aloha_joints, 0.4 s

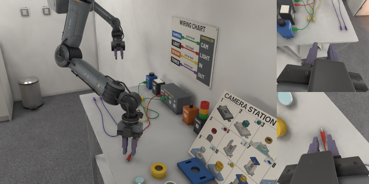R joints -24 -5 59 91 -16 -69 88, 55 -571 35, -14 -17 -98, -76 65 -1, 26. L joints 52 58 -95 88 -44 37 7, 334 216 182, -25 -78 -57, -95 31 0, 30. Torso joints 693. Base. Camera -268 -1335 685, 39 82 -42, 90 -44 -1
[0.903, 1.012, -1.659, 1.532, -0.769, 0.651, 0.128, 0.32, -0.412, -0.091, 1.030, 1.588, -0.272, -1.208, 1.544, 0.27, 0.693, 0.000, 0.000, 0.000]

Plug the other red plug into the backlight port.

[0.903, 1.012, -1.660, 1.532, -0.768, 0.651, 0.128, 0.32, -0.411, -0.067, 0.998, 1.516, -0.236, -1.153, 1.538, 0.27, 0.693, 0.000, 0.000, 0.000]
